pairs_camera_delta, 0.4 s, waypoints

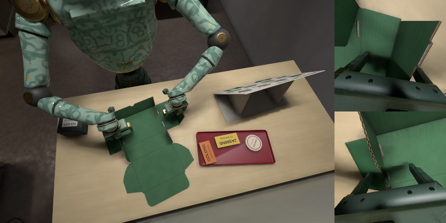R -240 116 826, 2 36 93, 90 -41 14, 100. L 43 8 904, -1 38 92, 91 -39 17, 110. Base. Camera 853, 2 -38 -92

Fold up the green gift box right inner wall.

R: position x=-45 y=+9 z=-35 rotation rx=-0.4 ry=-1.0 rz=+0.4 grip=-34 | L: position x=+1 y=+2 z=+7 rotation rx=+1.0 ry=+1.6 rz=-0.8 grip=+1 | base forward=+0 left=+0 turn_left=+0.0
